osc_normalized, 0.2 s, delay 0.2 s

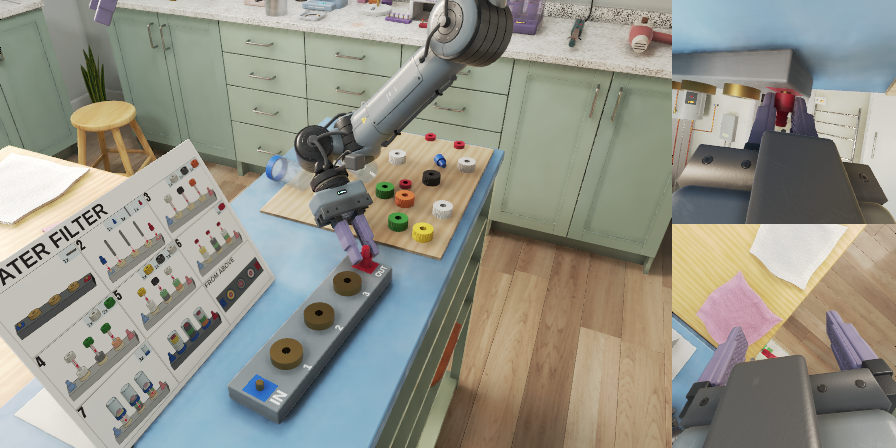R 429 -382 353, 46 -14 -88, -29 -96 0, 94. L 316 258 53, 17 79 -58, -98 21 0, 22. Base. Camera 839 780 638, -54 -61 -58, -74 67 -1

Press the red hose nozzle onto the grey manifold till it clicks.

[0.000, 0.000, 0.000, 0.000, 0.000, 0.000, -1.00, -0.004, 0.001, -0.021, -0.005, 0.003, -0.003, 0.73, 0.000, 0.000, 0.000]
